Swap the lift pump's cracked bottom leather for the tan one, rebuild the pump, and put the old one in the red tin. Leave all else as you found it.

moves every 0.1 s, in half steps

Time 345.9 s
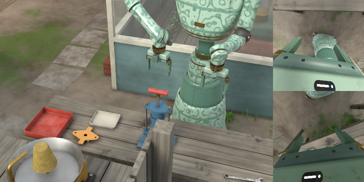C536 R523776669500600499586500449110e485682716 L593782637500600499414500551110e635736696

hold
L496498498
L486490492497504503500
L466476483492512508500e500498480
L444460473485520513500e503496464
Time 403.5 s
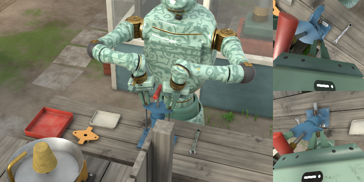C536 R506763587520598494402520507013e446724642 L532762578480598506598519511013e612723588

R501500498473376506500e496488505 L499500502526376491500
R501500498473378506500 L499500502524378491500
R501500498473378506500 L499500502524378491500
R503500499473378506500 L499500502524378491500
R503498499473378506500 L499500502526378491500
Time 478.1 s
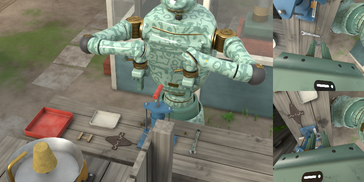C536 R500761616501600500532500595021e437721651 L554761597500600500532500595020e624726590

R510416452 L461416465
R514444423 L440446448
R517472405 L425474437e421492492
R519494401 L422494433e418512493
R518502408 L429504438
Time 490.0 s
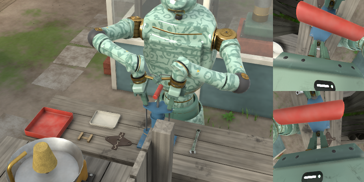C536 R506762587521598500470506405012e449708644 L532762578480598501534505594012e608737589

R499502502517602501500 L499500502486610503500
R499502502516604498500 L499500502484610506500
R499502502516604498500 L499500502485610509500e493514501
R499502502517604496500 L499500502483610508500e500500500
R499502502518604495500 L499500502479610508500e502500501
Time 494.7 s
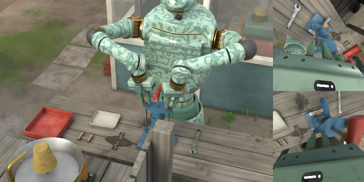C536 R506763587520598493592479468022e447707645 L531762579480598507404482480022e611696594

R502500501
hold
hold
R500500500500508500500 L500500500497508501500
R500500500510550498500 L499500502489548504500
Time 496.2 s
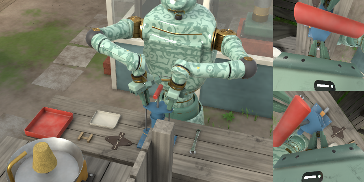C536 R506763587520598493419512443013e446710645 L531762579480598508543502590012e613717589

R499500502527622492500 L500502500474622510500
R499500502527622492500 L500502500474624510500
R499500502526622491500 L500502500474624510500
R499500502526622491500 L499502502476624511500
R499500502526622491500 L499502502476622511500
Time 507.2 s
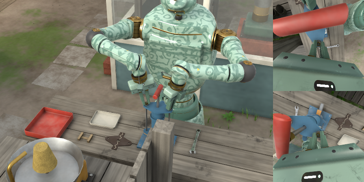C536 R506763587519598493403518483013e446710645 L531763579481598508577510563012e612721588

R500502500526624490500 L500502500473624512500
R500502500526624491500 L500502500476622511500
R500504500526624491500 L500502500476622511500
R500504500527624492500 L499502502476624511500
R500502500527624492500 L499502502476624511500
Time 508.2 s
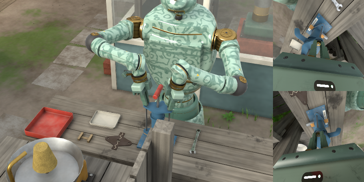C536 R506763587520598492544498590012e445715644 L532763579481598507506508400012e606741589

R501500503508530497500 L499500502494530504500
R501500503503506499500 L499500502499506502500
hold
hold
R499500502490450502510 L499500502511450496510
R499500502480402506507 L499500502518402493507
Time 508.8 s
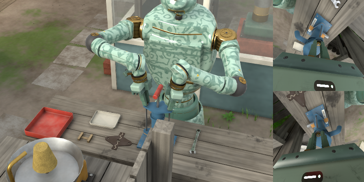C536 R506763587520598493539499592022e445715644 L532763579480598507512509401014e606741589

R500498500475380507500 L499500502524380491500e517466496
R502498501475378507500 L500498500526378491500
R502498501474378509500 L501500503526378491500
R499500502474378509500 L501500503524378491500
R500498500473378508500 L502500501524378491500
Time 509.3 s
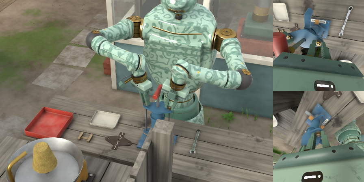C536 R506763587520598494437518575019e446712645 L531763579480598507592521468019e610731588

R500500500473378506500 L500500500524378491500
R500498500475378507500 L500500500524378491500
R502498501474378509500 L502500501524378491500
R502498501473378508500 L501500503524378491500
R501500503473378506500 L499500502524378491500
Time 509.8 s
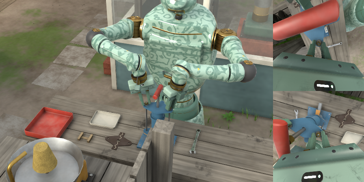C536 R506763587520598493405517474019e446710645 L532763578480598506570509571019e613720589

R501498503475378507500 L499498502526378491500
R502498501474376509500 L502498501526378491500
R502498501473378508500 L502498501524378491500
R499500502473378506500 L499498502524378491500
R499500502475378507500 L499498502524378491500
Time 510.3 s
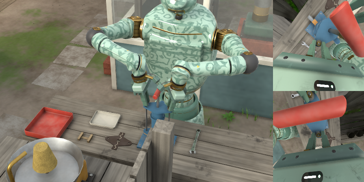C536 R506763587520598493481497402019e446708645 L531763579480598507469487594019e613710590

R500498500474378509500 L500498500524378491500
R502498501474378509500 L502498501524378491500
R499500502475378507500 L500498500524378491500
R499500502475378507500 L499498502524378491500
R500500500475386507500 L500498500523386493500
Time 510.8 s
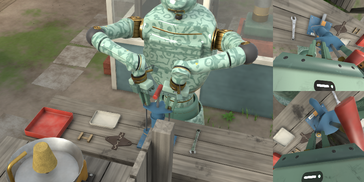C536 R506763587520598494578480440019e447707645 L531763579481598507403480511019e611700593

R502498501483426504500 L502498501515426496500
R502498501493470501481 L502498501505470498481
hold
hold
hold
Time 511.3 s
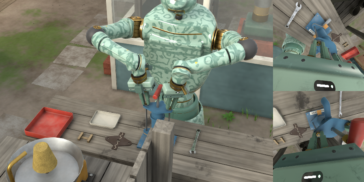C536 R506763587520598493593479471013e447707645 L531763579481598507404483477014e611696594

R501502503503510499500 L499500502497510501500
R501502503512550497500 L499500502489550504500e504512495
R501502503520594494500 L499500502482594507500
R501502503526618491500 L501502503478618510500
R503504503526624491500 L501502503478622510500
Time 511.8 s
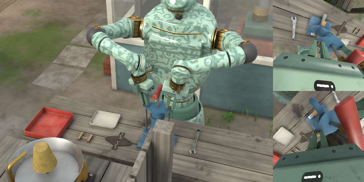C536 R505763587520598493563482425013e447707645 L531763579481598506408480533014e612702592

R503504503526624491500 L501502503478622510500
R501504503527624492500 L501502503476624509500
R501504503527624492500 L501502503476624509500
R502502501527624492500 L501504503476622509500
R502502501526624491500 L500504500476622509500
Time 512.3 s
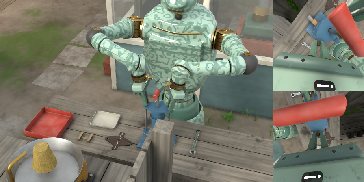C536 R505763587520598493461502408012e446709645 L531763579480598506490491599012e613713590

R502502501526624491500 L500504500476622509500
R502502501527624492500 L500504500476622509500
R502502501528626490500 L500504500476622509500
R502502501526626490500 L500502500476622511500
R500502500526626491500 L499502502474624510500
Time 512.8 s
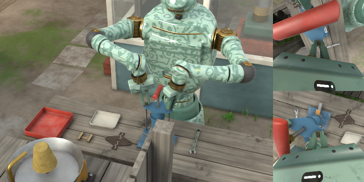C536 R506763588520598493402519495013e446711645 L532763579481598508583512554012e612724588

R500502500527624492500e497504501 L499502502474622510500
R500502500527624492500 L499502502476622511500e494536499
R500502500526624491500 L499502502477624512500
R500502500526624491500 L499502502476624511500
R500502500526624491500 L499502502476622511500
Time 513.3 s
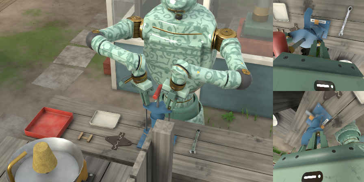C536 R506763587520598493453516587013e446712645 L532763579481598507583520448013e609733588

R499502502527624492500 L499502502476622511500
R499502502527624492500 L499500502478622510500
R499502502525616493500 L499500502478614510500
R499500502517576496500 L499500502486574507500
L499500502494530504500
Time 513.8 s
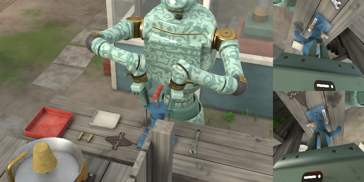C536 R506763587520598493547497588012e446715644 L532763578480598507503507400012e606741589

R499500502503506499500
hold
hold
L499500502511452496510e503492497
R499500502500494500510 L499500502519404491507
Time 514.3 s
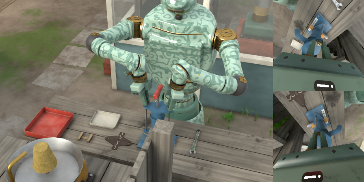C536 R506763587520598493549496587013e446715644 L532763579480598507522511403020e606741589

R499500502492452503507 L500500500524380491500
R499500502481408505500 L499500502524378491500
R501498503475384507500 L501498503524378491500
R501498503474380509500 L501496503524378491500
R501498503474378509500 L499498502524378491500
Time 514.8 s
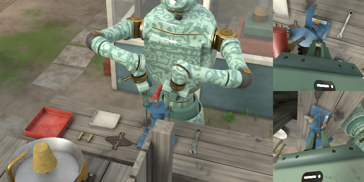C536 R506763588520598494465513593019e446713644 L532763579480598507595521478020e610730588

R500498500475378507500 L499498502521388492500
R498500499473378506500 L499498502513428495500
R501500498475386507500 L500498500505470498480
R500500500483426504500 L500500500
L500500500
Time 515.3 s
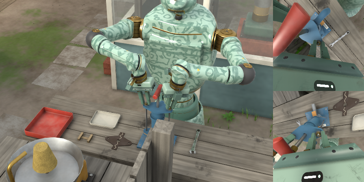C536 R506763587520598493407521530019e446711645 L532763579481598507596518523014e612725588

hold
R502500501500500500481 L500500500499506502500
L500500500494530504500
R500498500500504500500 L500502500489558506500
R502498501504520500500 L500500500486572507500
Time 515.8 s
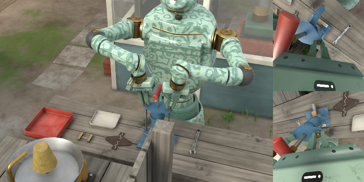C536 R506763587520598493407521531015e446711645 L532763579481598507598520495014e611727588

R502498501508534497500 L500500500486570507500
R500500500505528498500 L500500500491544505500
L500500500497518503500
hold
hold
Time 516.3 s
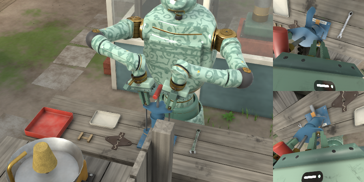C536 R506763587520598493413521545014e446711645 L532763579481598507593521469014e610730588

R500500500501500498512 L500500500500500500512
hold
hold
R501498503
R501496503 L501496503
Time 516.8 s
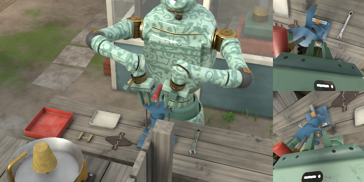C536 R506763587520598494413521546026e446712645 L532763579481598507593521469026e610730588

R498484504 L504482500
R494470504499500502500 L511470496
R489448506500498504500 L535466489498500499500
R486432507501494507500 L560474483498500495500
R487416505502492512500 L583490475497500492500
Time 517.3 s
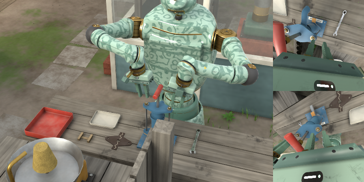C536 R503752588517598494412518543026e446705646 L540757576483598506593518469026e615726588

R492410503503488514524 L592510475498500490514e565508511
R517420496504488517500 L582542488498500490500
R546444485505488518500 L560574502496500489500
R566474479506488516500 L540596513496500489500
R571498477503490512500 L532604516497500488500
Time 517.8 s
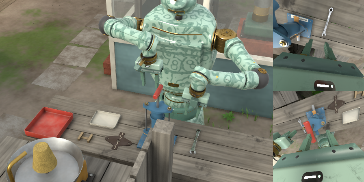C536 R512737585503600500406503534050e463692643 L557773574491600503594509468040e629733591

R556524483501494507500 L529604519498500490500
R535544489500496504500 L528604521498502490500
R518548495 L525602517497500492500
R510538498 L520598513497500492500
R504520500 L515588511498500495500
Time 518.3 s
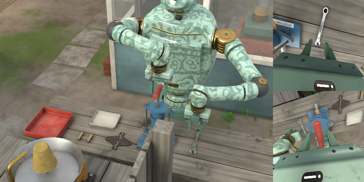C536 R519747583500600500405500532050e472696637 L563800578499600501595501468040e633748596

L509578508
L505560504498500499500
R499498502 L501544503
L499524502
hold
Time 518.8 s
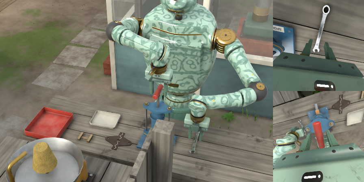C536 R519747583500600500405500532050e471696637 L564812579500600500595500468040e634756599

hold
hold
R499500502500500500466 L504510511500500500492
R499500502500502500500 L507524518
R501498503500516500500 L508534521
R502498501500534500500 L505534518
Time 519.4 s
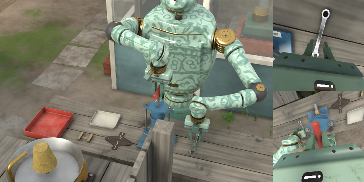C536 R519747583501600500408501539021e471697637 L565817582500600500595500468032e635759600

R504498502502558501500 L503530512
R504498502502578501500 L503526508500502500500
R504498502502588501500 L501514503
R504498502502590501500 L502504501500500500468
R504498502502590501500
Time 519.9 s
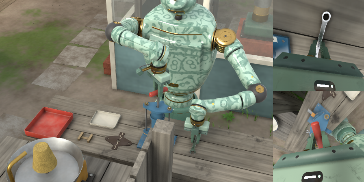C536 R519747583500600500455500590021e471697637 L565822583500600500595500468013e635761602

R504498502502590501500
R504498502502590501500
R504498502500586500500
R504498502500570500500
R504498502500550500500
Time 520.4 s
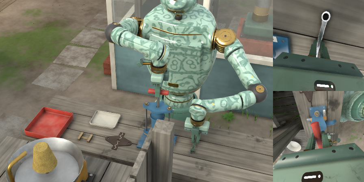C536 R519747583500600499525501597021e470698637 L565822583500600500595500468013e635761602

R504498502503528499500
hold
hold
R504498502500500500523 L500484500
R504496502 L501462498
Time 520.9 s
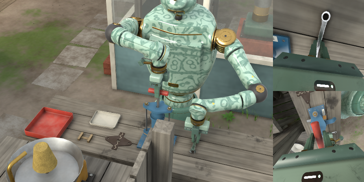C536 R519747583500600500533500595043e470699636 L565820583500600500595500468013e635761601

R504480502 L501430498
R499462502501498498500 L500404500500498500500
R491448505500496500500 L499390502500494500500
R479444508500490500500 L499386502500494500500
R451462518500476500500 L500386500500494500500
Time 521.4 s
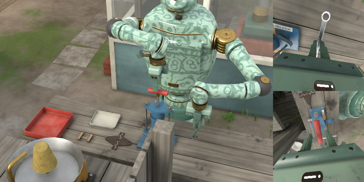C536 R516736584500600500527500596044e471693639 L566795583500600499596500471013e637747597

R423484527498464499500 L500386500501492498500
R404504539498454499500 L498386499501492498500
R400512548500450500500 L496384500501492498500
R408524560502450501500 L491388505502492501500
R417534564500448500500 L482394512500492500500
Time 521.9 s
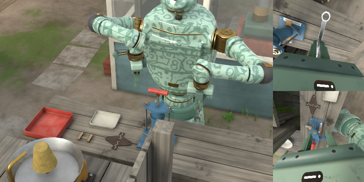C536 R493740596501600500486500599044e450693650 L565766583500600500598501478013e635728593

R423552560500444500500 L455420524500492500500
R431568548500442500500 L428448536500492500500
R446586524502442501500 L412480542501492498500e415476480
R461598500500444500500 L414498543500494500500
R476604481500448500500 L438510532
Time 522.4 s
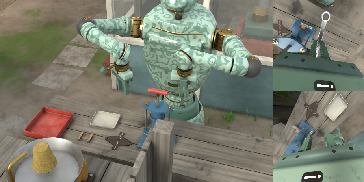C536 R478760602501600500439501579044e434702660 L546757593501600500599499484013e618717590

R483606473500450500500 L465512520499498502500
R488604468499450502500 L486508507
R488604468497450501500
R485606469498452499500
R486604472498454499500
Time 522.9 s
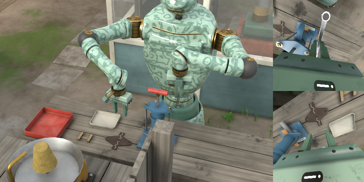C536 R474788594501600501411500545044e435716654 L543759594500600500599500484013e614717589

R490596478498466499500
R496584485497478501500
R499564493497490501500 L501498503
R499546497
R500524500
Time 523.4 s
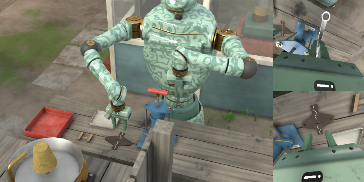C536 R473806592500600500405500531044e437728650 L543759594500600500599500484013e614717589

R500508500
R502500501500500500500
hold
R500498500
R499500502500500500497
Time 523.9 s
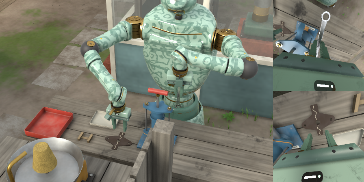C536 R473807591500600500405500531044e437728650 L543759594500600500599500484013e614717589

R501508507 L495500507500504500500
R503524512 L489500515500508500500
R506544522 L479502524500516500500
R508556527 L474502530500520500500
R507552525 L475502526500518500500
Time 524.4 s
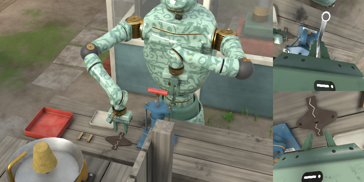C536 R474817596500600501405500531041e437733651 L538760599500600500596500473013e609718589

R503538514 L482502521500512500500
R502528505 L493506512502506501500
R501522503 L498510506
R502512501 L502512501
R499504502500500500460 L501512498
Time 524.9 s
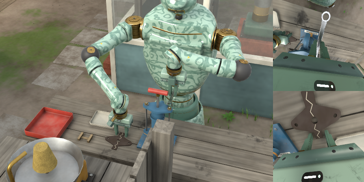C536 R475822597500600500405500531041e437737651 L537762601500600501595500469013e607720588

L501508494
L498504488
R502504501 L498500488
hold
L502498496
